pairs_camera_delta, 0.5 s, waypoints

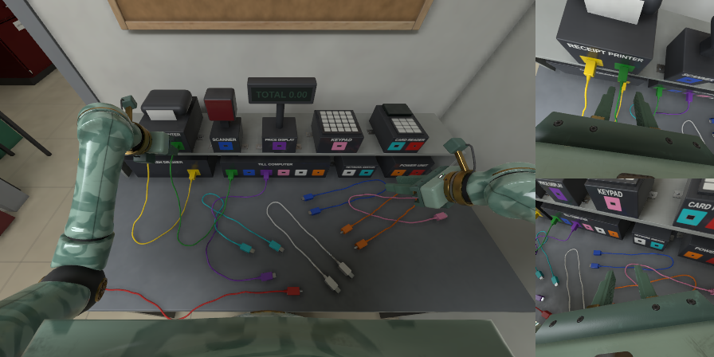R 333 14 531, -36 -3 93, 85 -43 31, 35. L -284 -77 577, 2 5 100, 100 3 -3, 34. Base. Head 0 53. Camera 629, 0 -60 -80

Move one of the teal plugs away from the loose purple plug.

R: position x=+0 y=+0 z=+0 | L: position x=+62 y=+91 z=-32 rotation rx=-3.8 ry=+17.3 rz=+25.2 | base forward=+0 left=+0 turn_left=+0.0
